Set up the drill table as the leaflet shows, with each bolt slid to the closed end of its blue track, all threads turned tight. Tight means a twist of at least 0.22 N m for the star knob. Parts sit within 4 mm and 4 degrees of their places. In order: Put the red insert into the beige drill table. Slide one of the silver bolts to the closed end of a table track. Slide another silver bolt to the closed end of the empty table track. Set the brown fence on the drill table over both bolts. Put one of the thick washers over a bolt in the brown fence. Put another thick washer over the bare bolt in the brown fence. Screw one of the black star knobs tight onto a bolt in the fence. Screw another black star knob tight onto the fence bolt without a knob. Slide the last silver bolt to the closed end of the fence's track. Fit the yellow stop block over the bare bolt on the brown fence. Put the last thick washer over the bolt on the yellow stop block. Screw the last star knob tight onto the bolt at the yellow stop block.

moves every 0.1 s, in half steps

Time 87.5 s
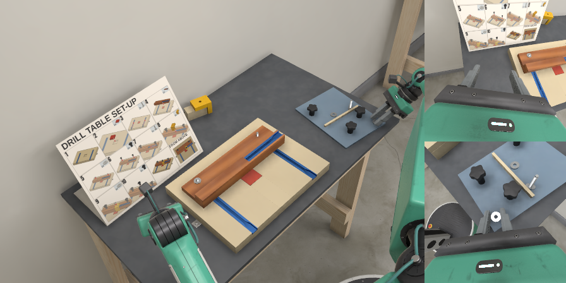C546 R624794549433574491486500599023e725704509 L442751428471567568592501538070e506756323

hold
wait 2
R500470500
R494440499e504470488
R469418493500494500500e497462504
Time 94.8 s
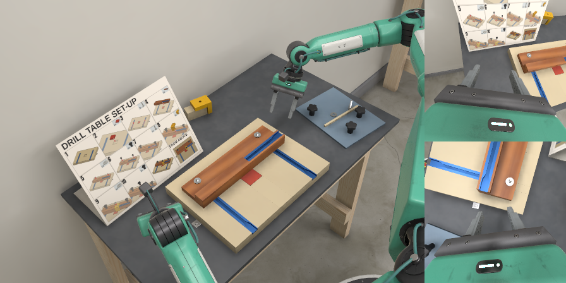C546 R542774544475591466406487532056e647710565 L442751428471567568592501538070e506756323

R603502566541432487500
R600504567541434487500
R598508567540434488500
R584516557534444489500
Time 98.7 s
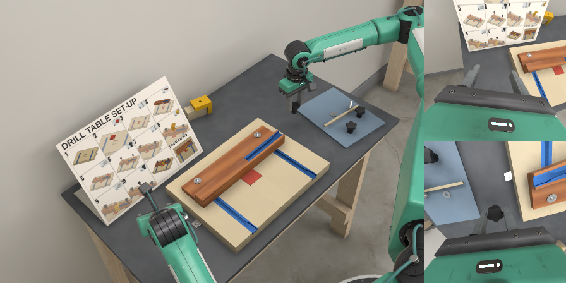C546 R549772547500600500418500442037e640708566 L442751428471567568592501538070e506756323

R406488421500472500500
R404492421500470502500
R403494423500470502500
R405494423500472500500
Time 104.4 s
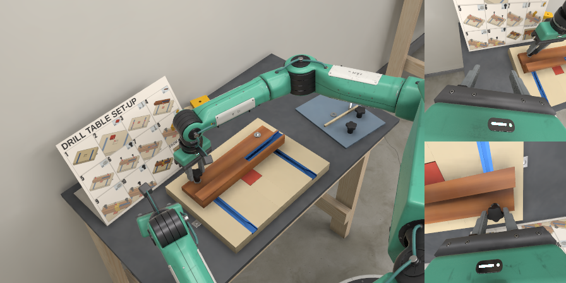C546 R467777481500600501420501440037e551715520 L442751428471567568592501538070e506756322

R502498500500612502500
R500498500500612502500
R500498500500612502500
R500498500499612504500
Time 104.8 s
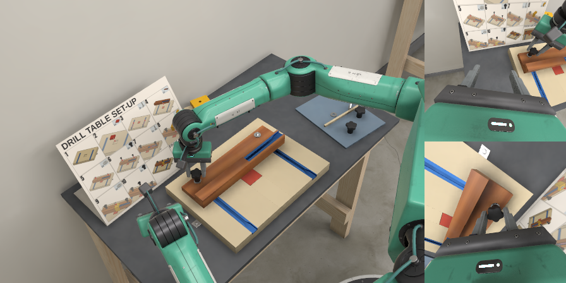C546 R467777482501600500402501519037e551715520 L442751428471567568592501538070e506756323

R500498500501614504500
R498498500501614504500
R498498500501612504500
R500498502501612504500
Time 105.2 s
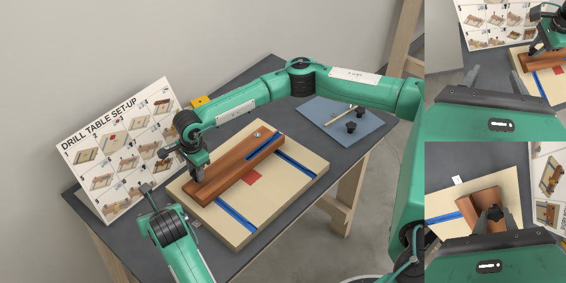C546 R467777481501600500448500585037e551716520 L442751428471567568592501538070e506756322

R500498502501614504500
R500498502500614502500
R500500502500614502500
R500500502502614502500
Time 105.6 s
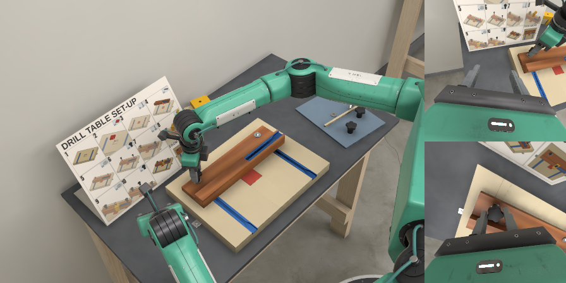C546 R467777481500600500528500596037e551717520 L442751428471567568592501538070e506756323

R500500502500614502500
R500500502500612502500
R500500500500614502500
R500500500500614502500
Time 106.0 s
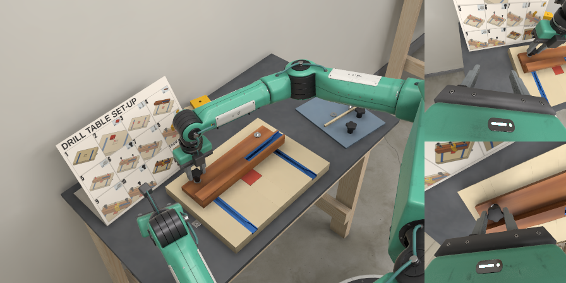C546 R467777481501600500590499543037e551719520 L442751428471567568592501538070e506756323

R500500500499614504500
R500500500501612504500
R500500500501612504500
R498500500499612504500
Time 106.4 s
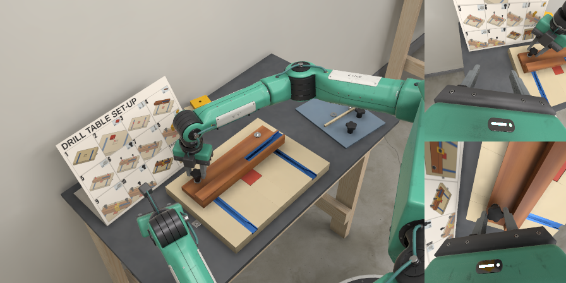C546 R467777481501600501593500462037e552720520 L442751428471567568592501538070e506756323

R498498502499604504500
R500498502500568502500
R500498502502526502500
hold
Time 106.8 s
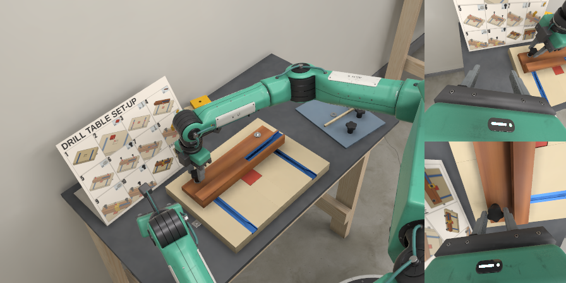C546 R467777481501600500570500429037e552721519 L442751428471567568592501538070e506756323

hold
R500498502500452502510
R500498502500402502500
R502498502500382502500
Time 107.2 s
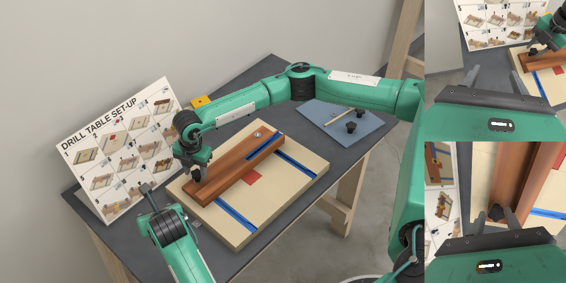C546 R466777481500600500594500467047e552720520 L442751428471567568592501538070e506756322

R504498501500380502500
R504498501500382500500
R502498500500380500500
R502498500500382500500
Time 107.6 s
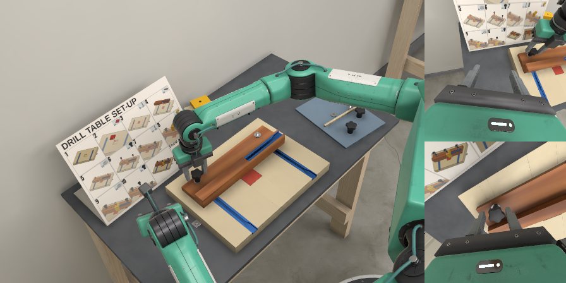C546 R466777481500600500586500552047e552719520 L442751428471567568592501538070e506756322

R502498500500382500500
R502498500500380500500
R502498500500382500500
R504498501500382500500
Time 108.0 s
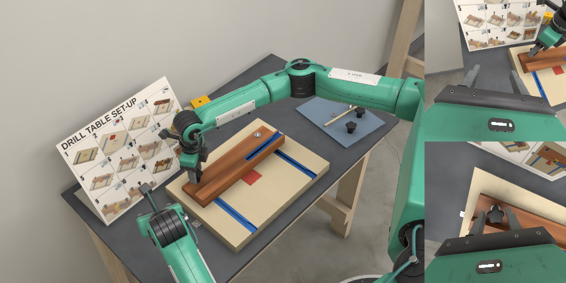C546 R466777481500600501515499599047e551717520 L442751428471567568592501538070e506756322

R504498501500380500500
R504498501500380500500
R502498500500380500500
R502498502500384498500
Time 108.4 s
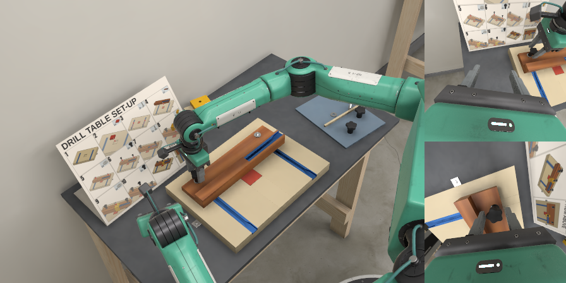C546 R466777481499600501433499575047e551716521 L442751428471567568592501538070e506756322

R502498500500382498500
R502496500498380500500
R504496501498380500500
R504498503500382500500
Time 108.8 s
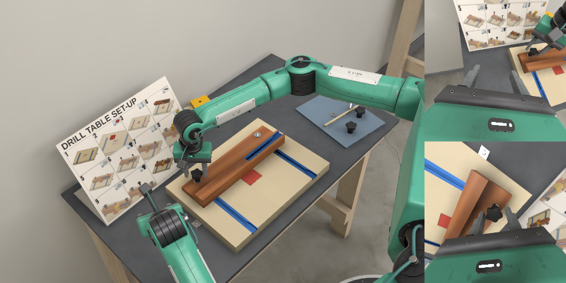C546 R466777481500600500400500496047e551715521 L442751428471567568592501538070e506756322

R502498500500380500500
R502498500500382498500
R504498501500382498500
R504498501500382500500
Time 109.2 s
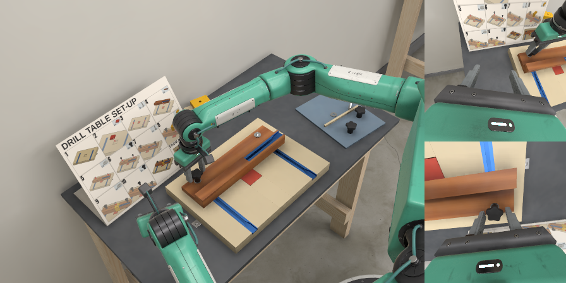C546 R466777481500600500439500421047e551715520 L442751428471567568592501538070e506756322

R504498501500380500500
R502498500500382500500
R502498500500390500500
R502498500500430500500
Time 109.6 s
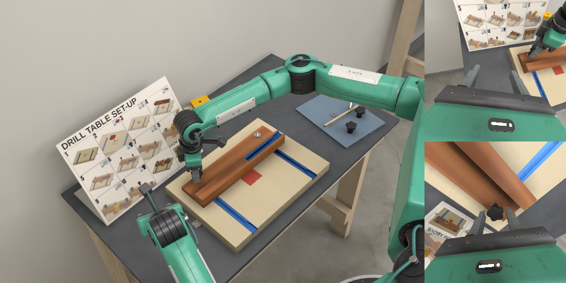C546 R466777481499600500516501401047e551714521 L442751428471567568592501538070e506756322

hold
hold
R504498501500500500500
hold
R502498500500508500483
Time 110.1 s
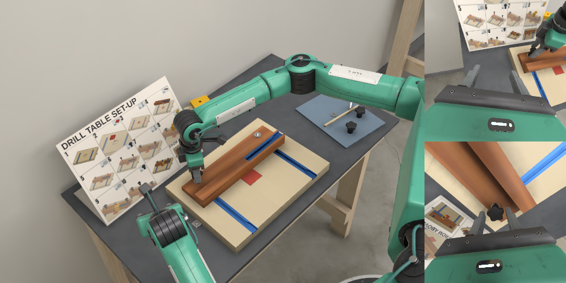C546 R466777481500600500520501402047e551714521 L442751428471567568592501538070e506756322

R502498500500550500500
R502498500500594500500
R502500500500614502500
R502500498500618502500
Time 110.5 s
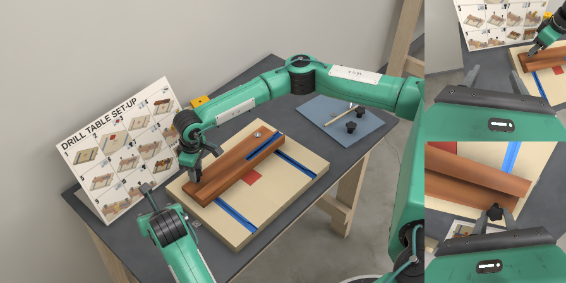C546 R466777482500600501455501411037e551714520 L442751428471567568592501538070e506756322

R502500498500620502492
R502500498500620502500
R501500496497618504500
R501500496497618504500
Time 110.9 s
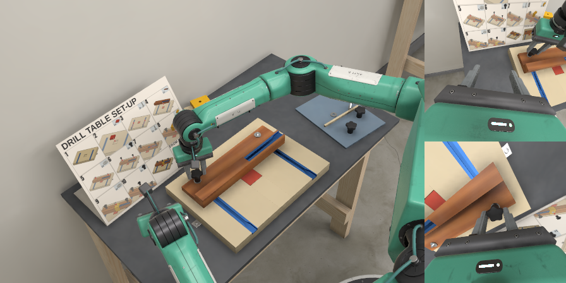C546 R467777482501600501402501478037e551715520 L442751428471567568592501538070e506756323

R500498498499618504500
R498498500499618504500
R498498500501618504500
R498498500501620504500
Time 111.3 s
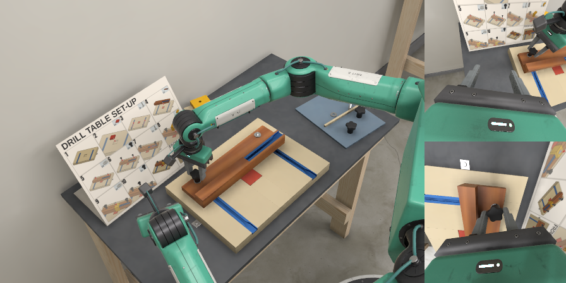C546 R467777481501600501421500561037e551716520 L442751428471567568592501538070e506756322

R500498502501618504500
R500498502499618504500
R500498502500620502500
R498498502500620502500
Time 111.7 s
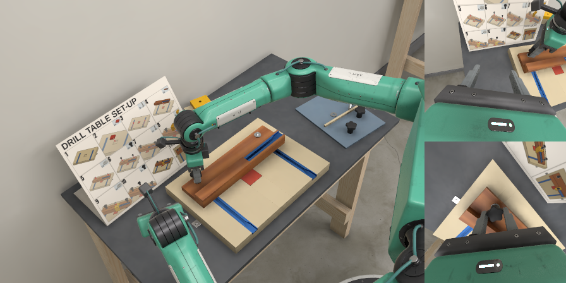C546 R467777481500600500496500600037e552717520 L442751428471567568592501538070e506756323

R498498502500618502500
R498498502500618502500
R498498502500620502500
R498498502500620502500
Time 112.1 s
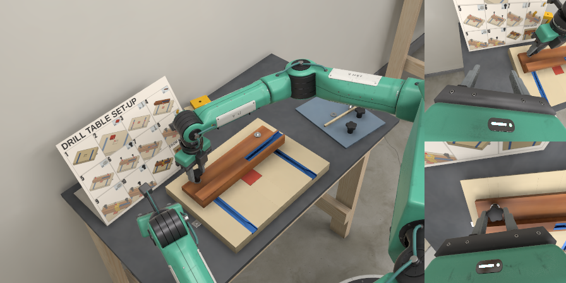C546 R467778481501600501574499567037e551718520 L442751428471567568592501538070e506756323

R498498502500618502500
R498498502499620504500
R498500502501620504500
R500500502501618504500
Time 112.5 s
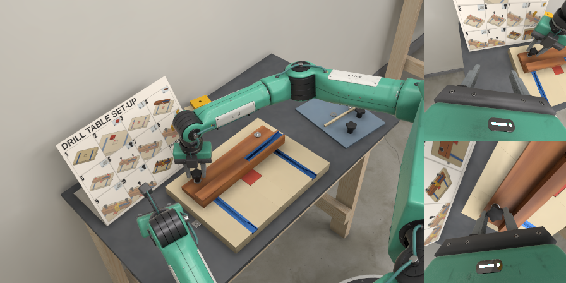C546 R467778481501600501599499485037e551720520 L442751428471567568592501538070e506756323

R500500502499618504500
R500500502499610504500
R500500502500572502500
R500500502502528502500
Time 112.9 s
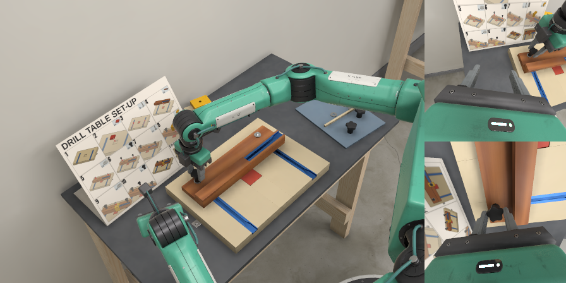C546 R467778481501600500570499429037e552721520 L442751428471567568592501538070e506756323

hold
hold
R502498500500500500500
hold
hold
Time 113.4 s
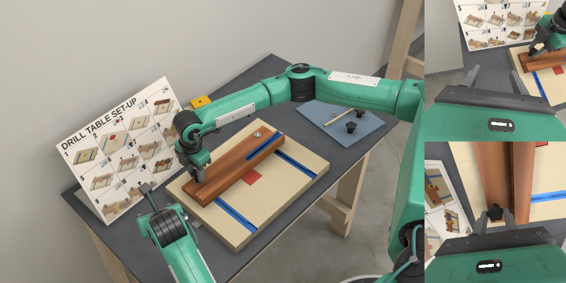C546 R467778481501600500570500428037e551721519 L442751428471567568592501538070e506756323

hold
R502498502500450502510
R502500502500400502500
R502498502500382502500
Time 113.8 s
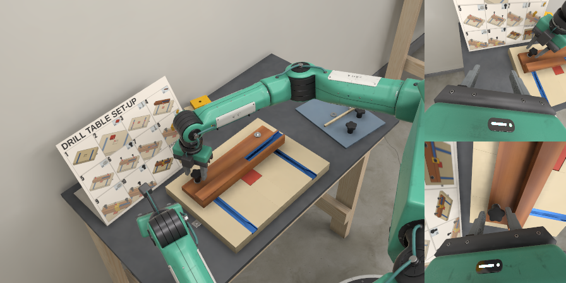C546 R466778481500600500595500468047e552721520 L442751428471567568592501538070e506756322

R502498500500384500500
R502498500500382500500
R504498501500382500500
R504498501500380500500
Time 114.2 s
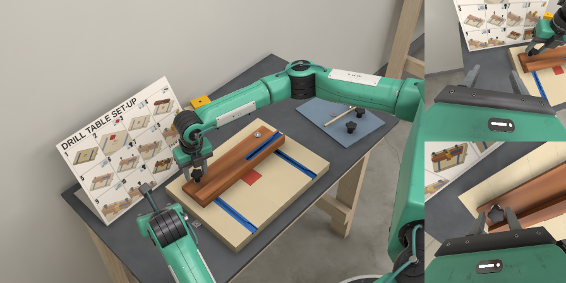C546 R466778481499600500586500551047e552719520 L442751428471567568592501538070e506756322

R502498500500380500500
R502498500500382500500
R502498500500382498500
R504498501500380498500
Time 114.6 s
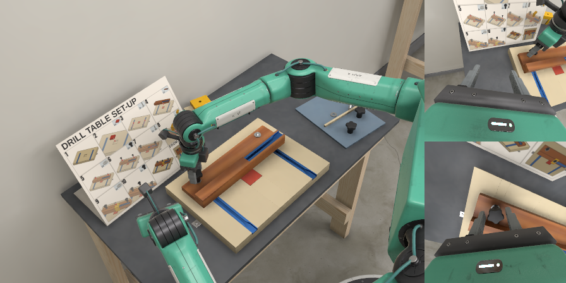C546 R466778481500600501515499599047e551718520 L442751428471567568592501538070e506756322

R504498501500380500500
R504498501500380500500
R502498500500382500500
R502498500498382500500
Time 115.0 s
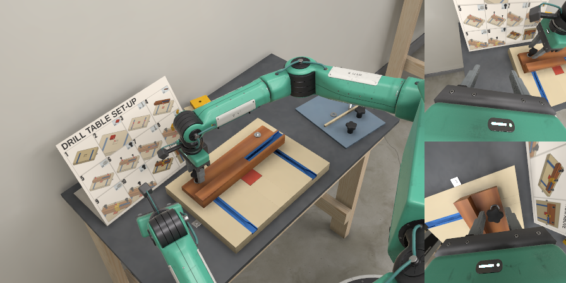C546 R466778481500600501433499574047e551716520 L442751428471567568592501538070e506756322

R502498502498380500500
R502496502500382500500
R504496501500380500500
R504498499500382498500
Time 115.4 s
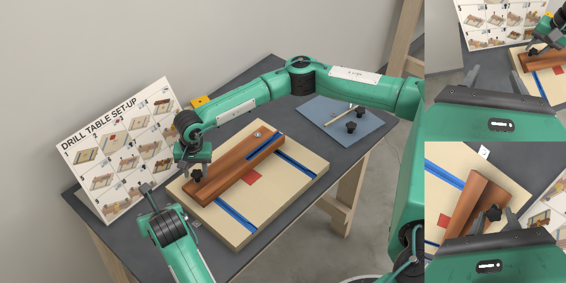C546 R467778481500600500400500496047e551716521 L442751428471567568592501538070e506756322

R502498500500380498500
R502498500500382500500
R504498501500382500500
R504498501500380500500
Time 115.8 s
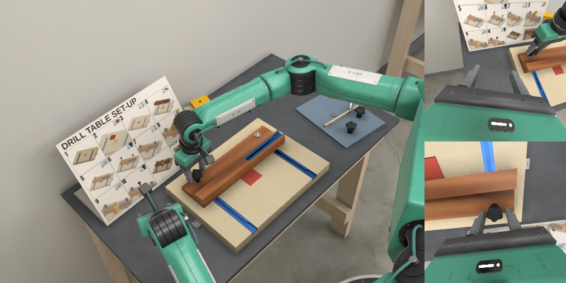C546 R467778481500600501439500421047e551715520 L442751428471567568592501538070e506756322

R502498500500380500500
R502498500500380500500
R502498500500388500500
R504498501500430500500
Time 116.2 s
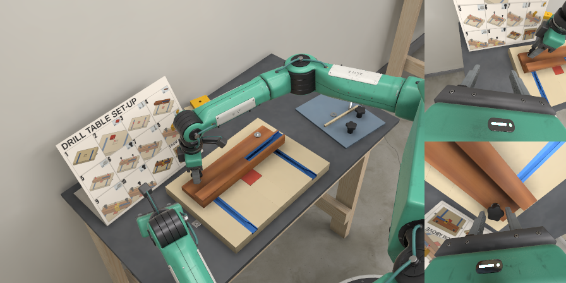C546 R466778481499600500517500401047e551714521 L442751428471567568592501538070e506756322

R504498501500476500500
hold
hold
R502498500500550500483
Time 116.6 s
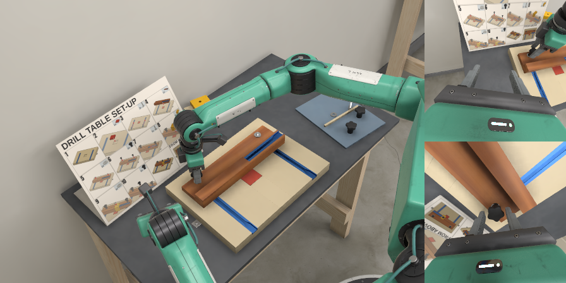C546 R466778481499600500517500401047e551714521 L442751428471567568592501538070e506756322

R502500500500598500500
R502500500500616500500
R504500501500618500500
R504500499500620502500
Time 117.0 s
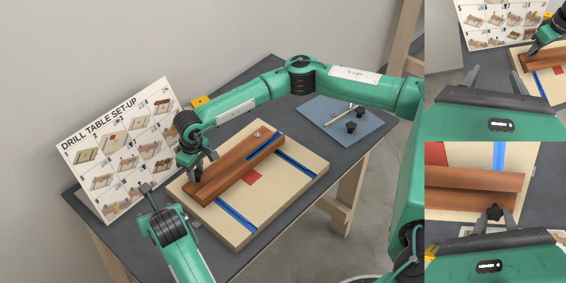C546 R466778482500600501437501422036e551715520 L442751428471567568592501538070e506756322

R502500498500620502493
R502498498500618502504
R500498498498618502500
R500498500499618504500
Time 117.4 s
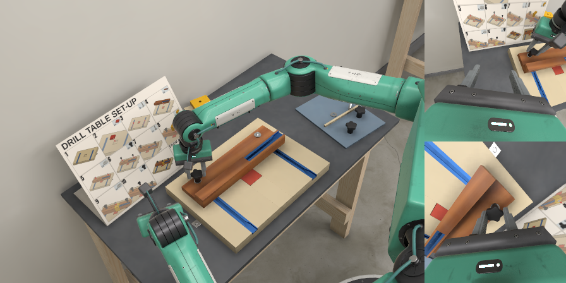C546 R467778482501600500400501499036e551715520 L442751428471567568592501538070e506756323

R500498500499618504500
R500498500499620504500
R500500500500620502500
R500500500502620502500
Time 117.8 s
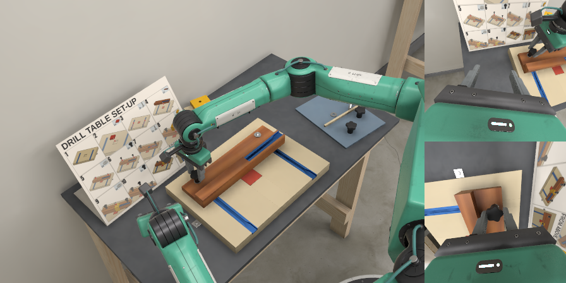C546 R467778481501600500436500577036e551716520 L442751428471567568592501538070e506756322

R500500500502620502500
R500500500500618502500
R500500502500618502500
R500500500500620502500
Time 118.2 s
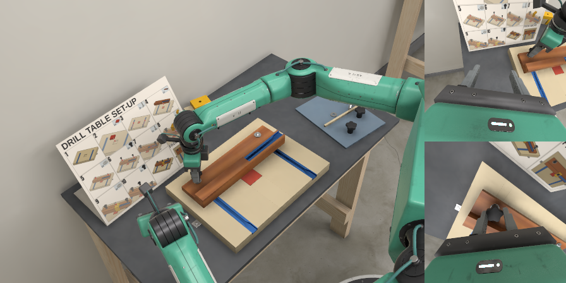C546 R467778481500600501518499598036e551717520 L442751428471567568592501538070e506756323

R498500500500620502500
R498500500500620502500
R498500502500618502500
R498500502499620504500
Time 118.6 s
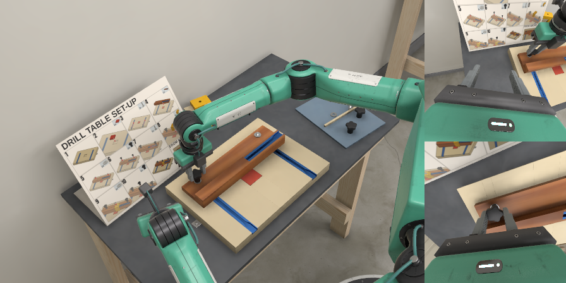C546 R467778481501600501587499549036e551719520 L442751428471567568592501538070e506756323

R498500502499620504500
R498500502499620504500
R498500502499618504500
R498500502501620504500
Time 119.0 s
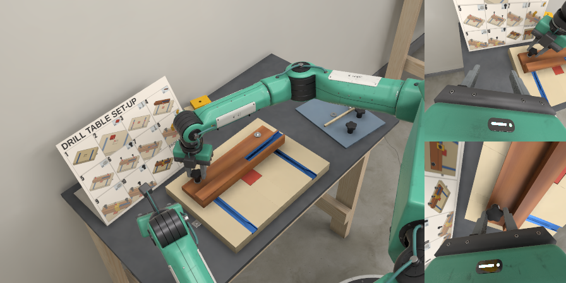C546 R467778481501600500594499465036e552720520 L442751428471567568592501538070e506756323

R498500502501612504500
R498498502500572502500
R499498504500526502500
hold
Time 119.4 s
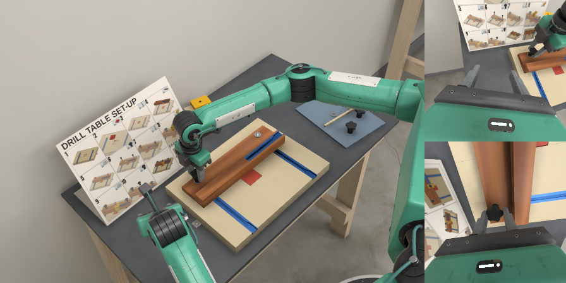C546 R467778481501600500570499429036e552721519 L442751428471567568592501538070e506756323

hold
R502498500500500500500
hold
hold
hold
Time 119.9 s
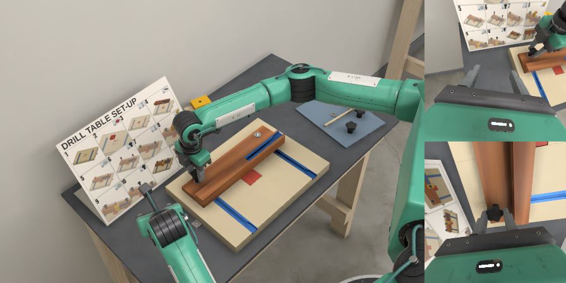C546 R467778481501600500570499429036e552721519 L442751428471567568592501538070e506756323

R502498502499450504511
R499498504500402502500
R501498504500384500500
R502498500500382500500
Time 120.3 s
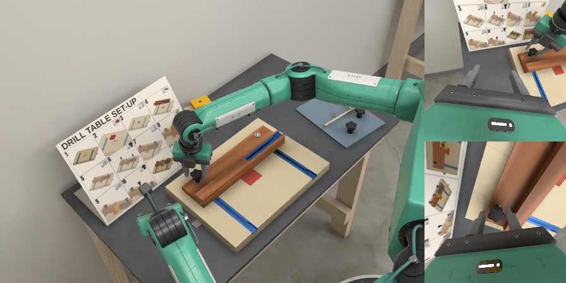C546 R466778482500600500599500489047e552720520 L442751428471567568592501538070e506756322

R504498501500382500500
R504498501500382500500
R502498500500382500500
R502498500500380500500
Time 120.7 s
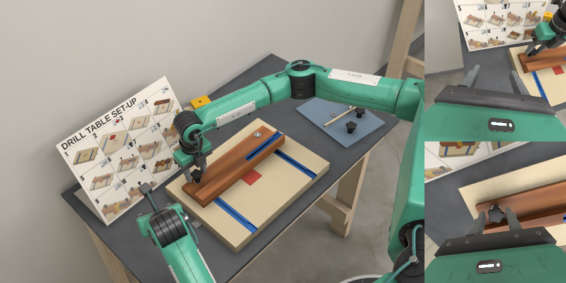C546 R466778481500600501573500569047e552719520 L442751428471567568592501538070e506756322

R502498500500382500500
R504498501500380500500
R504498501500382500500
R502498500498380500500
